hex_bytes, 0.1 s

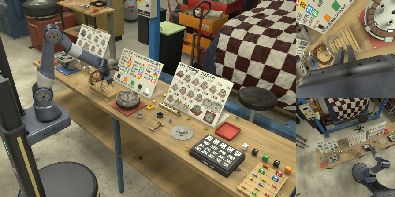R -263 947 1671, 11 84 54, 49 43 -76, 15. Base. Camera 1099, 0 55 84, 100 0 0

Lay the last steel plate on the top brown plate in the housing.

80376D81B76A77F774DDE800800800
